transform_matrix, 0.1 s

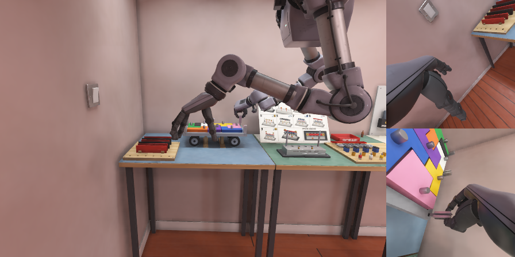R 251 -508 136, 0 -64 -76, 99 -11 9, 4, tips 14 33 124, 21 58 126, 5 45 63, -12 43 56, -28 40 51. L 340 301 222, -1 9 -100, -100 4 2, 96, tips 15 12 123, 26 -105 124, 5 -106 125, -16 -106 122, -40 -102 103. Base. Camera 176 947 415, 25 -94 -24, -97 -26 0
right matrix: 0.138 0.990 -0.002 0.251 0.757 -0.106 -0.645 -0.508 -0.639 0.088 -0.764 0.136; gripper: 0.004; thumb: 0.014 0.033 0.124; index: 0.021 0.058 0.126; middle: 0.005 0.045 0.063; ring: -0.012 0.043 0.056; little: -0.028 0.040 0.051
left matrix: -0.044 -0.999 -0.013 0.340 -0.995 0.043 0.092 0.301 -0.091 0.017 -0.996 0.222; gripper: 0.096; thumb: 0.015 0.012 0.123; index: 0.026 -0.105 0.124; middle: 0.005 -0.106 0.125; ring: -0.016 -0.106 0.122; little: -0.040 -0.102 0.103
base: 0.000 0.000 0.000

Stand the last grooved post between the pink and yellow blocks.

right matrix: 0.138 0.990 -0.001 0.251 0.757 -0.106 -0.645 -0.508 -0.639 0.088 -0.764 0.133; gripper: 0.000; thumb: 0.016 0.040 0.122; index: 0.020 0.050 0.123; middle: 0.005 0.045 0.062; ring: -0.012 0.042 0.056; little: -0.027 0.040 0.051
